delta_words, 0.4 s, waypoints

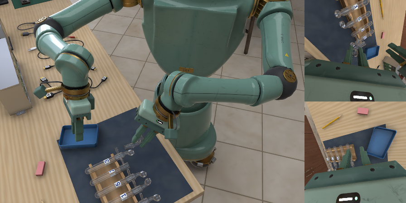R -209 596 407, -11 93 -35, -47 26 84, 28. L -35 614 394, -52 83 -17, -85 -50 18, 16. Camera 1527, 0 75 66, 100 0 0

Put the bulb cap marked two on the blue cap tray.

R left 56 up 31 away 47 ccw 1 L left 37 up 8 away 14 tipnear 10 cw 12 close 16
